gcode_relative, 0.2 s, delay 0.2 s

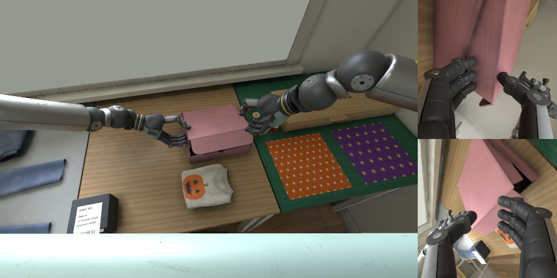R 508 -127 224, 34 47 -81, -48 -66 -58, 32, tips 0 -26 145, 23 24 146, 0 24 147, -23 24 146. L 527 92 117, 2 -91 -42, 43 -37 82, 31, tips 0 25 145, 23 -24 147, 0 -24 146, -23 -24 147. Base. Head 0 57. Camera 125 0 703, 54 0 -84, 0 -100 0

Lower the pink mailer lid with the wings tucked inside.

T1 G91 G1 X-11.6 Y4.1 Z-2.3 A0.4 B-0.3 C-4.1 S32.4
T2 G91 G1 X0.0 Y0.0 Z0.0 A0.0 B0.0 C0.0 S31.0
